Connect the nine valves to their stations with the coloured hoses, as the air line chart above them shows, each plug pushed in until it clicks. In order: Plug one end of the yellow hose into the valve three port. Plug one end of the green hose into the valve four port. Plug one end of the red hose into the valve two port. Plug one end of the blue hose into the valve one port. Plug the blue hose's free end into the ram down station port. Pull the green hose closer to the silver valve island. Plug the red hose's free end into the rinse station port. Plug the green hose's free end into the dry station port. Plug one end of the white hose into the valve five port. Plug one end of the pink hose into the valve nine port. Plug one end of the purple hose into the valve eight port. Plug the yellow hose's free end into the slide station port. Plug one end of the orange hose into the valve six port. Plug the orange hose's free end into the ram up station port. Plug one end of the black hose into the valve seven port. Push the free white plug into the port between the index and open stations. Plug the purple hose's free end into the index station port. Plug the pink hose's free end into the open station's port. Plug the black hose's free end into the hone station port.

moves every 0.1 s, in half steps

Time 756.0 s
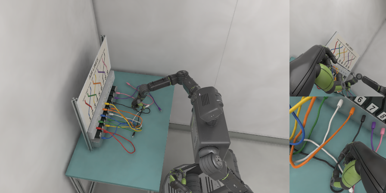C550 R482927567527594481409532528016t517525606i517568608m506543574r490540566l478539559e562864595 L538875422492490599587549512017t517475606i517431608m506456575r490460566l479461559e634894391

R508512496512514534500t501502499i501496499m500501500r499500500l501500500
R510514494514514538500t501510497i501491497m500500498r500500498l500500498
R510512494514512534500t500498501i499504502m500500501r500500501l500500501
R506508494510510526500
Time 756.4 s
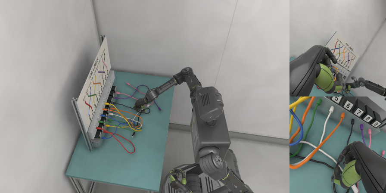C550 R483930567500599489408505538007t517531605i518563606m506543573r490540565l479539559e570860597 L538875422492490599587549512017t517475606i517431608m506456575r490460566l479461559e634894391

R502504496504506516500t500495502
R500502498502502506500
hold
hold
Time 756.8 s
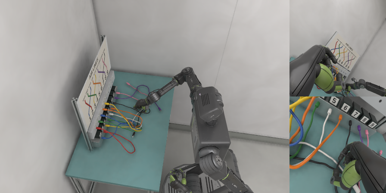C550 R483930567495599491408500540013t517527606i517567607m506543574r490540566l479539560e572860598 L538875422492490599587549512017t517475606i517431608m506456575r490460566l479461559e634894391

R496504492
R492512484t500505499i500496499m500500499r500500499l500500499
R490520478t500501500i500499500m500500501r500500501l501500500
R488524476t500506498i501494498m500500499r500500499l500500499
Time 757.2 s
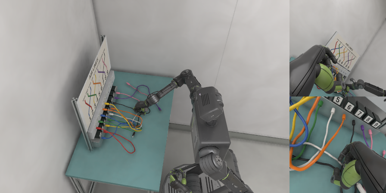C550 R482934564496599491408500540010t518530606i518565607m506543574r490540566l479539559e570864596 L538875422492490599587549512017t517475606i517431608m506456575r490460566l479461559e634894391

R490526480500500498500t500498500i500500501m500500501r500500501l500500501
R494526488t500504499i501495499m500500499r500500499l500500499
R498522496t500498501i500502501m500500501r500500501l500500501
R500516498
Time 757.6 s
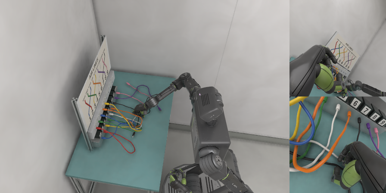C550 R480939561497599490408501540007t518531605i518563607m506543574r490540566l478539559e569870594 L538875422492490599587549512017t517475606i517431608m506456575r490460566l479461559e634894391

Rt500497501i499503501
hold
Ri499503502
Ri499503502
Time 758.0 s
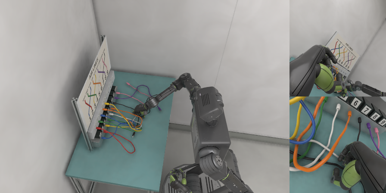C550 R480939561496599491408500540009t517529606i518563607m506543574r490540566l478539560e569870594 L538875422492490599587549512017t517475606i517431608m506456575r490460566l479461559e634894391

hold
Ri499504502
hold
Rt500505500i500497501
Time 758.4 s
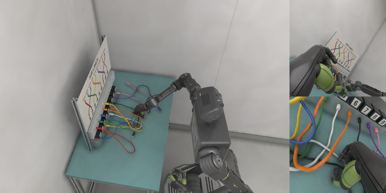C550 R481939561496599491408500540010t517529606i518564607m506543574r490540566l478539560e569870594 L538875422492490599587549512017t517475606i517431608m506456575r490460566l479461559e634894391

hold
Ri500496501
Rt500502500i501495500
Ri501495500
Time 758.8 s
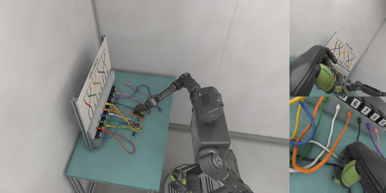C550 R480939562496599491408500540003t517534606i518560608m506543574r490540566l478539560e569870594 L538875422492490599587549512017t517475606i517431608m506456575r490460566l479461559e634894391

Rt500502500i501495500
Rt500502500i500495500
Rt500503500i500495500
Ri500495500
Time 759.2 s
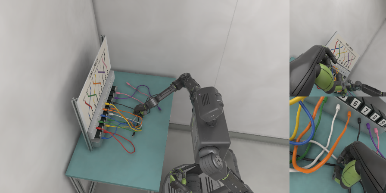C550 R480939562496599491408500540000t518536606i519556608m507543574r490540566l478539560e569870594 L538875422492490599587549512017t517475606i517431608m506456575r490460566l479461559e634894391

Rt500503500i501495500
Rt500503500i501495500
Rt500504500i501495499
Rt500504500i499500500
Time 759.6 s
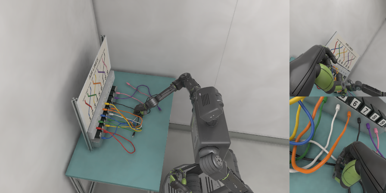C550 R480939562496599491408500540000t518538607i519553609m507543574r490540566l478539560e569870594 L538875422492490599587549512017t517475606i517431608m506456575r490460566l479461559e634894391

Rt500501499i500499499
Rt500503498i500496498m500500499r500500499l501500499
Rt501505497i501493497m500500497r500500497l501500497
Rt501506497i502493497
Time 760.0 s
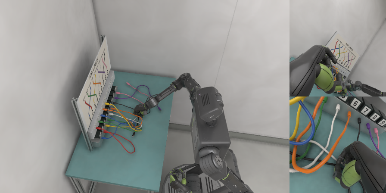C550 R480939561496599491408500540000t517538607i519553608m507543573r490540565l479539559e569870594 L538875422492490599587549512017t517475606i517431608m506456575r490460566l479461559e634894391

Rm500500497r500500497l501500497
Ri501493496m500500497r500500497l501500497
Rm500500497r500500497
Rm500500497r500500497l500500498
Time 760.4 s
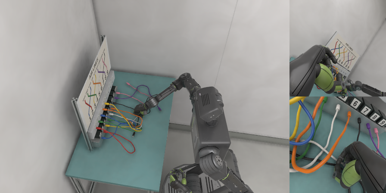C550 R480939561496599491408500540000t517538607i519553608m507543569r490540561l479539555e569870594 L538875422492490599587549512017t517475606i517431608m506456575r490460566l479461559e634894391

Rm500500497r500500497l500500498
Rm500500497l500500498
Rm500500497r500501498l500501498
Rm500500497r500501498
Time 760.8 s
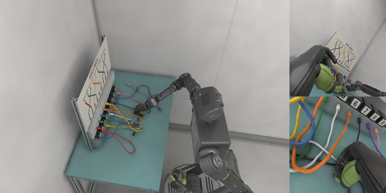C550 R480939561496599491408500540000t517538607i519553608m507544565r491540558l479540553e569870594 L538875422492490599587549512017t517475606i517431608m506456575r490460566l479461559e634894391

R502504498l500501499
R502502498m500501498r499501499l500501499
R502498498
R502492498m500501499r499501499l500501499
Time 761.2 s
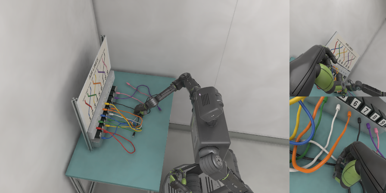C550 R480939561496599491408500540000t517538607i519553608m507544563r490541557l478541551e569870594 L538875422492490599587549512017t517475606i517431608m506456575r490460566l479461559e634894391

R500488500r500501499
R498486500r500502499
R500486498
R500488498
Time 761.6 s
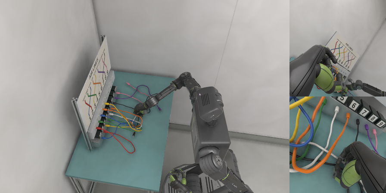C550 R481936561496599491408500540000t517538607i519553608m507545563r490543556l478542551e569869594 L538875422492490599587549512017t517475606i517431608m506456575r490460566l479461559e634894391

hold
hold
hold
R508496498502500496500
R518496498506500490500
